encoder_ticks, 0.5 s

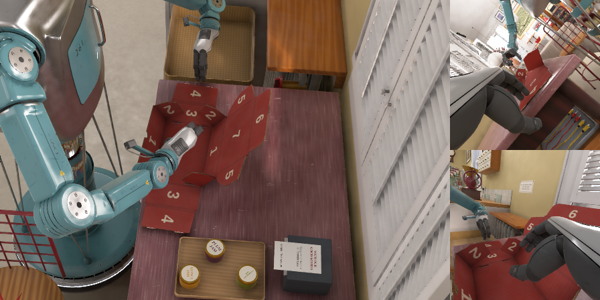R joints 49 51 -92 102 14 9 71, 370 -58 888, -12 67 -73, 74 55 39, 40, tips 15 19 124, 21 74 125, 4 74 125. L joints 25 30 -17 42 106 -90 -130, 388 267 783, 12 -55 -83, 10 84 -54, 50, tips 15 -14 124, 21 -79 126, 4 -79 125. Torso joints 379. Base. Camera 513 -1057 2224, -1 59 -81, 99 11 6
2604,2623,1002,3214,2207,2146,2857,40,15,19,124,21,74,125,4,74,125,2332,2395,1855,2521,3259,1019,570,50,15,-14,124,21,-79,126,4,-79,125,379,0,0,2048

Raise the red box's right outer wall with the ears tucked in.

3097,2442,523,3315,2108,1940,2823,40,15,20,124,21,74,125,4,74,125,2331,2395,1855,2523,3259,1019,571,50,15,-14,124,21,-79,126,4,-79,125,379,0,0,2048
